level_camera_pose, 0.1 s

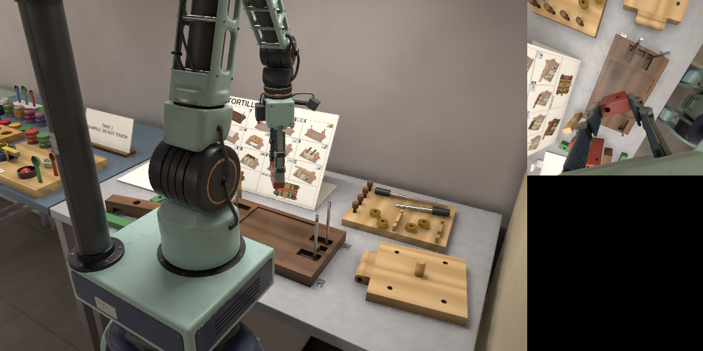R 32 453 928, 0 100 0, 13 0 -99, 53. Base. Camera 1500, 0 45 89, 100 0 0
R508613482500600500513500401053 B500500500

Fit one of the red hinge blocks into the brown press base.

R500617490500600500541500409044
